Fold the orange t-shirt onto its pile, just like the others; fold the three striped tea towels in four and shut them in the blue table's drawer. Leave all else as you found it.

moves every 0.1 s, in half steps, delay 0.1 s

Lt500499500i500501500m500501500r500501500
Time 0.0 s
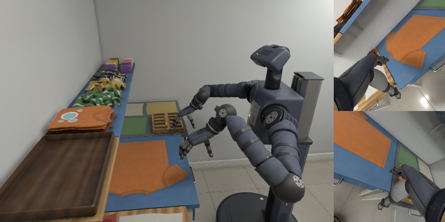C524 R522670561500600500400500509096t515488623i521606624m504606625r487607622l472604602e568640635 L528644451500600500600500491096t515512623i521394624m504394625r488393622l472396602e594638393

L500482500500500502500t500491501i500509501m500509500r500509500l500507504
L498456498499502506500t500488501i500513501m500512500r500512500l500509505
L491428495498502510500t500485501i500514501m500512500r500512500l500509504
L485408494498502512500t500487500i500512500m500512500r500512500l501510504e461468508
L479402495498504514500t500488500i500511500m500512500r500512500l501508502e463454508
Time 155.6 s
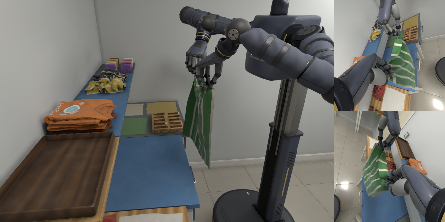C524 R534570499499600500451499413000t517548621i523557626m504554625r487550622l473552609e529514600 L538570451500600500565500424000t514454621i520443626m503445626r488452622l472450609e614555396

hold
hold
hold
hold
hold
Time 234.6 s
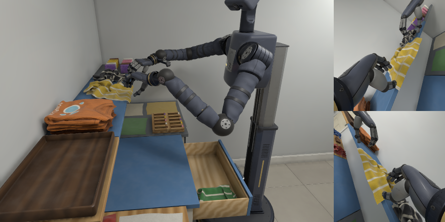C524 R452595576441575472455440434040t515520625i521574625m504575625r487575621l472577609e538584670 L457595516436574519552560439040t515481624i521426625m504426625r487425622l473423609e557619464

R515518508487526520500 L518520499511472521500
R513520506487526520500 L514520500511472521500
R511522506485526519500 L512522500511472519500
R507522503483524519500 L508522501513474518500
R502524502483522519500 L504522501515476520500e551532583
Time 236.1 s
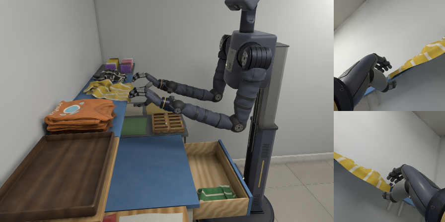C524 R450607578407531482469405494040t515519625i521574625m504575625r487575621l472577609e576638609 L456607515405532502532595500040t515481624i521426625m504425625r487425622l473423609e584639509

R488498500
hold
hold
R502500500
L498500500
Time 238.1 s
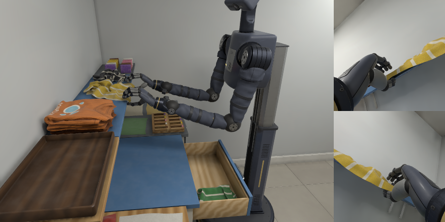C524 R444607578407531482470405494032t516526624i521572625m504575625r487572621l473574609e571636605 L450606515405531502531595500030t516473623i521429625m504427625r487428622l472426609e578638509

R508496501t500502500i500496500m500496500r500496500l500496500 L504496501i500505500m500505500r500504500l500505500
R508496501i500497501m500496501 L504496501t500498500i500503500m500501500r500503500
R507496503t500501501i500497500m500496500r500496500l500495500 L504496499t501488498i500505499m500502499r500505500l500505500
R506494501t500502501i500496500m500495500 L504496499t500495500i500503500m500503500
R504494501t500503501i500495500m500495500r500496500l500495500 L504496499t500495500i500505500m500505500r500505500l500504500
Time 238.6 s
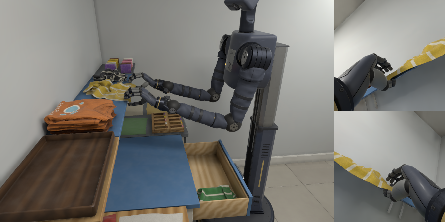C524 R446606578407531482470405494026t515527624i521568625m504569625r487566621l473568609e572637607 L451606515405531502531595500027t515475624i521434625m504431625r487434622l472432610e579638509

R504494501t500504500m500495500l500497500 L504496499t500497500m500504500r500503500
Rt500504500i500496500m500495500 Lt500495500m500505500
R502498500t500508498i500496499m500498499r500496500l500497500 Lt500494499i500503499m500501500r500504500l500505500
Rt500502500i500498500m500498500r500499500l499500500 Lt500498500i500501500m500502500r500500499l500501500
Rt500506498i500497499r500495500l500496500 L502500500t500498500i500502500r500505500l500505500
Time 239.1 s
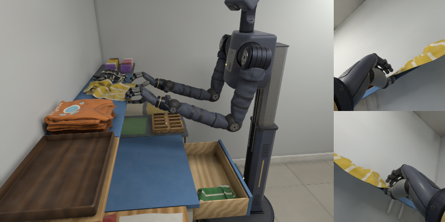C524 R447605578407531482470405494015t515532624i521562625m504562625r487562621l473563609e572637609 L451605515405531502531595500015t515468624i521439625m504438625r487439622l472436610e580638509

R500498500t500500501i500499501m500498501r500499500l500499500 L502498502t501490497i500506498m500503499
Rt500504499i500498500m500499500r500497500l500496500 Lt500499500i500501500m500501500r500503500l500503500
Rt501513496i499493498m500496498r500497500l500497500 Lt500492497i500504498m500503499r500502500l501502500
Rt500503499i500498499m500498499r500496500l500496500 Lt499504502i500498502m500502501r500497500l501497500
Rt500495501i500502500m500501500r500499500l501500500 Lt500499500i500499500m499500500r500501500l500501500
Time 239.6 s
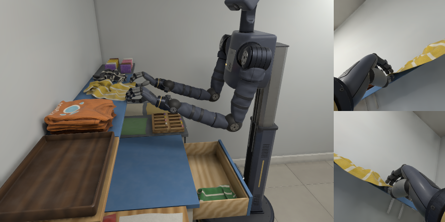C524 R447605578407531482470405494002t516541623i521557625m504559625r487557622l472559609e572637609 L452605515405531502531595500004t516461623i521444624m504440625r487444622l472442610e580638510

Rt500498501i500499500m500501501r500498500l500498500 Lt501494498i500503499m500501499r500502500
Rt500503499i500497499m500499500r500499500 Lt500503501i500499500m500501500r500498500l500498500
R502500500t501513496i500493498m500496499 L502500500t499500502i500502501m500504501r500506500l500506500
R504502501t502521490i499489495m500493497 L502502500
Rt503524488i499486495m500493497 L502504500t500496500i500504500m500505500
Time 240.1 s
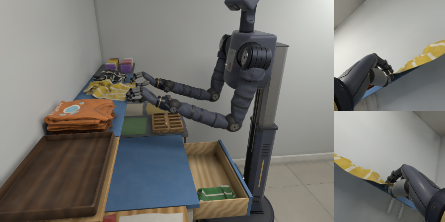C524 R447605578407531482470405494000t516542622i521556624m504557624r487554622l472556609e572637609 L452605515405531502531595500004t515462624i521443625m504443625r487444622l472442610e580638510

R500502500t503522488i499485494r500499500 Lt500494500i500505500m500506500r500505499l501505499
Rl500499500 Lt500494500i500506500m500506500
R500500500t504522489i499485494m501495499r500498500 Lt500493499i500507498m500507499
Rl500498500 Lt501490497m500505498
Rm500495498 Lt502476491i498512495m501509495
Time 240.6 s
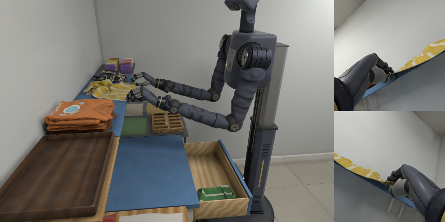C524 R447605579407531482470405494000t515545621i521555625m504554623r487553622l472555609e573637608 L452605515405531502531595500000t515462626i521448626m503447627r487453621l473451609e580638509

Rt504523488i499484493r500499500 Lt504463484i498518492m502512493
Rm500494497r500499500l500499500 Lt504460481i498519491m502512493
Ri500483493m501495498 Li499520491
hold
hold
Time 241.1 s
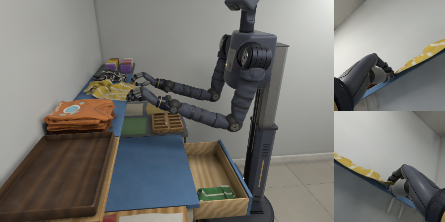C524 R447605578407531482470405494000t514546621i518555625m504553624r487551622l472553609e573637608 L452605515405531502531595500000t516459626i521446627m507447627r487453621l473451609e580638509

hold
hold
hold
Lm498513494
hold
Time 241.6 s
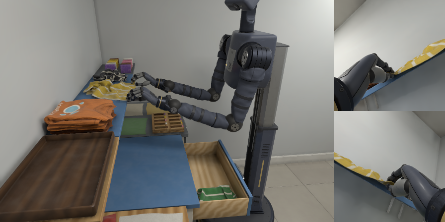C524 R448605579407531482470405494000t515545622i520555625m504553624r487551622l472553609e573637609 L452605515405531502531595500000t514457625i522448626m507447626r487453621l473451609e580638509

Rt504524488
Lt505466483
Rm500494498r500499500
Rm500494497l500499500
R502496500 L502498500t505467483
R508482501 L510484500
R514468502500500498500e486500555 L520470501500500498500
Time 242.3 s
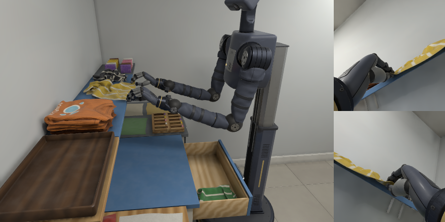C524 R448604578407531482470405494000t515546622i520556625m504553624r487550622l472552609e573637609 L452605515405531502531595500000t514456625i522448626m504449626r487453621l473451609e580638509

R523458503502500490500e468488608 L529460502498500490500e508502497
R531458501507498481500 L533458503497502480500e501500482
R532464499510496474500 L532460499496502472500e489498465
R531468493511496468500i500482492 L532464495495504468500e474496451
R533472489513496466500 L533468489495504466500e464492439
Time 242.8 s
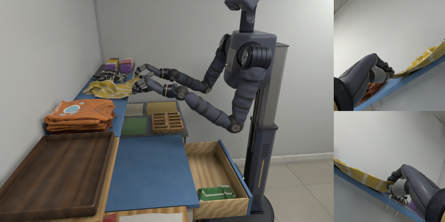C524 R455594579413546483455411489000t514546622i519556625m504554624r487550622l473552609e563632635 L461595516411547502546588496000t514455625i522448626m504448626r487453621l473451609e581639506

R534476487513496468500 L535474489495504466500e457486432
R536478486513496468500 L535478489495504466500e453478430
R539482488513496468500 L537484490494504464500e449474435
R539490488511494468500 L539490490494504464500e454474451
R541496488511494468500 L541496490495506466500
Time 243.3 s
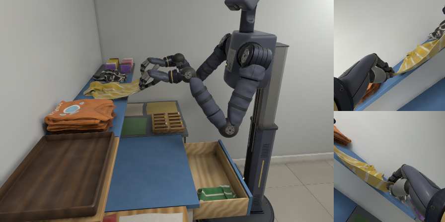C524 R466590575432572487431431477000t513546622i517556625m504554624r487550622l473552609e549620644 L471590512431572502572569490000t514454624i522448626m504448627r487453621l473451609e569634489

R544496485509492468500 L543496487497508466500
R546496485509492468500 L546496485497508466500
R548494484511492468500 L550498482497508466500
R550496482511490466500 L550498482497510466500
R550496480509490466500m501493497 L550498482497510466500e460464466
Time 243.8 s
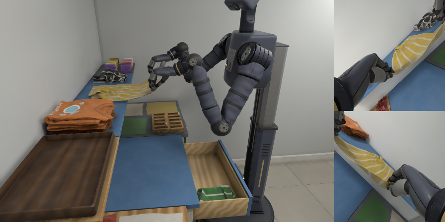C524 R480590571458590490416457466000t513547621i517556625m504554624r487550622l473552609e539614640 L485590508457590503588543482000t513454624i522448626m504448627r487453621l473451609e559627481

R550498482509492468500 L550498484497508466500e465456447
R550498484509492468500e468468475 L550498484497508466500e475450433
R550498484509490468500e467458493 L550498486497510466500e488444421
R550504486507490469500e471456507 L553504488499510468500e504442410
R553510490505490469500e476462512 L553510488501510467500e517448416
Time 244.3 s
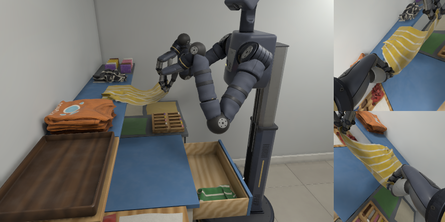C524 R495590566488599495411487456000t513547621i517556625m504554624r487550622l473552609e529605633 L500590504487599502595513472000t513454624i522448626m504448627r487453621l473451609e551615465

R553516490505490469500e482468515 L553516490503510467500e524458432
R551520490505490469500e486472514 L551520492503510469500e528468447
R547520491504490471500e492480511 L547522493502510471500e528478459
R543520493502492475500e496486511 L542522494502508473500e525482468
R536516494503494481500e496484513 L534518497501506480500e525480468
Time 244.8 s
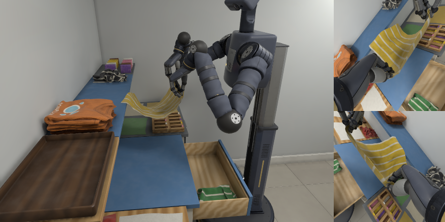C524 R510595563516599500416514448000t513547621i517556625m504554624r487550622l473552609e525597636 L516595501515599502592487464000t513454624i522448626m504448627r487453621l473451609e558605448

R524512496502496488500e496484511 L524512498502504486500e522480472
R512506498501498494500e497490509 L512506498e512488484
hold
hold
hold
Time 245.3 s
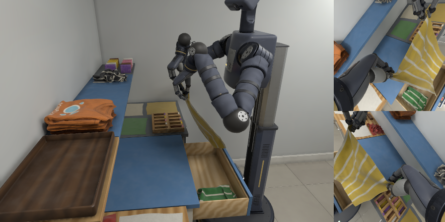C524 R515597563524597502418521446000t513547621i517556625m504554624r487550622l473552609e524594639 L520597500524597503590479461000t513453624i522448626m504448627r487453621l473451609e562601442

hold
hold
hold
hold
hold
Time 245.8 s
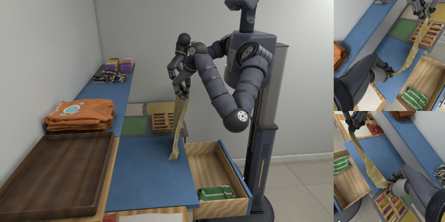C524 R515597563524597502418521446000t513547621i517556625m504554624r487550622l473552609e524594639 L520597500524597503590479461000t513453624i522448626m504448627r487453621l473451609e562601442

hold
hold
hold
hold
hold
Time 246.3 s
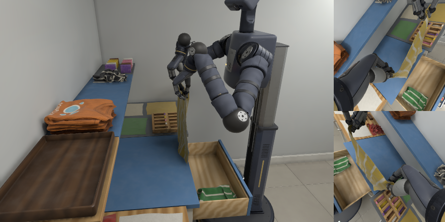C524 R515597563524597502418521446000t513547621i517556625m504554624r487550622l473552609e524594639 L520597500524597503590479461000t513453624i522448626m504448627r487453621l473451609e562601442

hold
hold
hold
hold
hold
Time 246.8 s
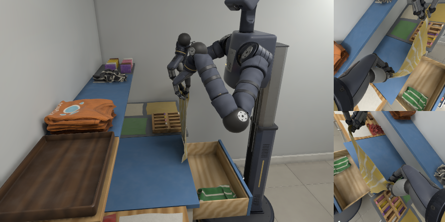C524 R515597563524597502418521446000t513547621i517556625m504554624r487550622l473552609e524594639 L520597500524597503590479461000t513453624i522448626m504448627r487453621l473451609e562601442

hold
hold
hold
hold
hold
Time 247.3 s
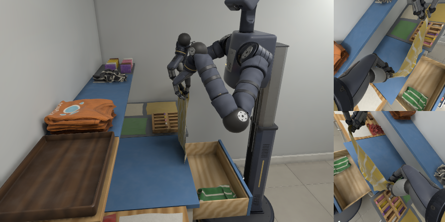C524 R515597563524597502418521446000t513547621i517556625m504554624r487550622l473552609e524594639 L520597500524597503590479461000t513453624i522448626m504448627r487453621l473451609e562601442

hold
hold
hold
hold
hold
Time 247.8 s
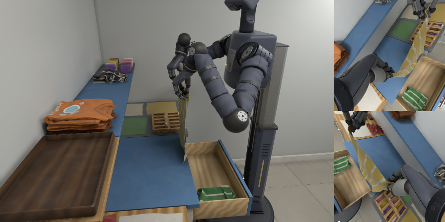C524 R515597563524597502418521446000t513547621i517556625m504554624r487550622l473552609e524594639 L520597500524597503590479461000t513453624i522448626m504448627r487453621l473451609e562601442

hold
hold
hold
hold
hold
